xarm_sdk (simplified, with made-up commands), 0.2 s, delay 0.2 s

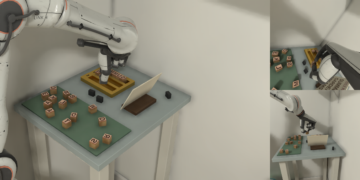R 619 55 105, 0 17 -99, 84 53 9, 7, tips 25 47 154, 25 86 157, 9 64 89, -14 60 80, -31 59 72. Camera -270 -539 769, 74 38 -55, 49 -87 6
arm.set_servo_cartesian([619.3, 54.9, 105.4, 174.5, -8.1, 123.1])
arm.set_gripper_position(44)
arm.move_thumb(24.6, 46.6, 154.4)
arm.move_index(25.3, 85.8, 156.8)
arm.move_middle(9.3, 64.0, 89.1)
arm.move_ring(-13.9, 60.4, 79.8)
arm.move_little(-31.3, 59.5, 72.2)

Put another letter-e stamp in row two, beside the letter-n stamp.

arm.set_servo_cartesian([676.8, 91.4, 98.3, 172.4, -7.4, 102.5])
arm.set_gripper_position(0)
arm.move_thumb(25.4, 51.6, 152.7)
arm.move_index(26.1, 81.0, 154.8)
arm.move_middle(9.3, 64.0, 89.0)
arm.move_ring(-14.1, 60.7, 79.7)
arm.move_little(-30.2, 58.6, 72.5)
